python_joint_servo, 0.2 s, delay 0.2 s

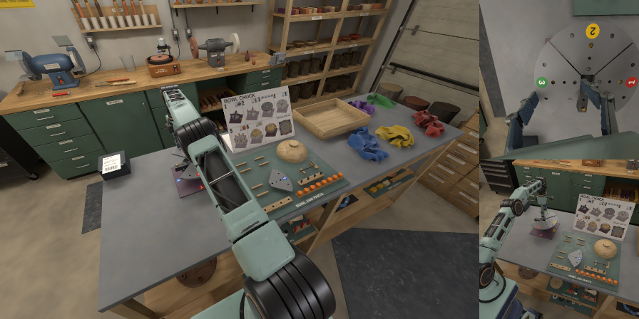R joints -6 72 -12 28 12 81 74, 733 36 124, 0 1 -100, -96 -26 0, 99. Torso joints 455. Base. Camera -5 99 716, 66 -31 -68, -43 -90 0
arm.servo_j([-0.098, 1.259, -0.214, 0.485, 0.215, 1.407, 1.300])
arm.gripper.move(0.099)
torso.move(0.455)
base.move(0.000, 0.000, 0.000)

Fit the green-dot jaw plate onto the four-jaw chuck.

arm.servo_j([-0.102, 1.250, -0.216, 0.511, 0.214, 1.383, 1.298])
arm.gripper.move(0.089)
